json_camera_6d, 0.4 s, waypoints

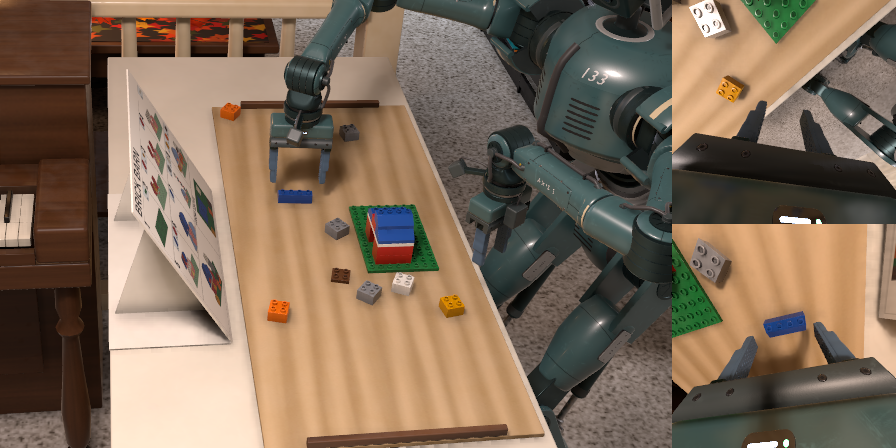R -71 -90 2022, -9 81 58, -99 -2 -12, 80. L 261 45 1846, -8 80 59, 72 -37 59, 48. Base. Camera 1189, 9 -80 -59
{"right": {"position": [-0.071, -0.090, 2.022], "rotation": [0.088, 0.589, -0.803, -0.992, -0.021, -0.124], "gripper": 0.080}, "left": {"position": [0.261, 0.045, 1.846], "rotation": [-0.692, -0.471, 0.547, 0.718, -0.365, 0.593], "gripper": 0.048}, "base": [0.000, 0.000, 0.000]}

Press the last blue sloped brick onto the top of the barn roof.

{"right": {"position": [-0.073, -0.084, 2.026], "rotation": [0.088, 0.589, -0.803, -0.992, -0.023, -0.125], "gripper": 0.080}, "left": {"position": [0.261, 0.046, 1.847], "rotation": [-0.692, -0.471, 0.548, 0.718, -0.365, 0.593], "gripper": 0.048}, "base": [0.000, 0.000, 0.000]}
